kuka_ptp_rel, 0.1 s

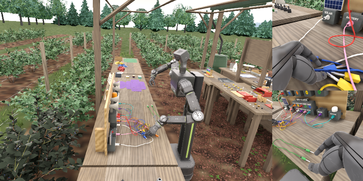R joints 50 115 -79 115 -25 56 147, 275 -371 1021, -36 66 -66, 93 33 -17, 11, tips 13 22 104, 13 56 105, 6 36 63, -8 34 56, -18 33 50. L joints -26 50 -5 114 -9 -46 126, 434 391 821, 60 -29 -75, -43 -90 0, 9, tips 13 -24 105, 13 -55 106, 6 -37 60, -8 -34 53, -18 -34 47. Torso joints 759. Base. Camera 649 1736 1739, -7 -93 -35, -100 6 5

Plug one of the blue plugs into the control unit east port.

R: GRIP(11.3)
L: PTP_REL {A1 -2.95, A2 1.13, A3 2.09, A4 1.41, A5 0.12, A6 0.26, A7 1.11}
L: GRIP(11.6)
L: SET_thumb({thumb_x -0.8, thumb_y -1.4, thumb_z -0.3})
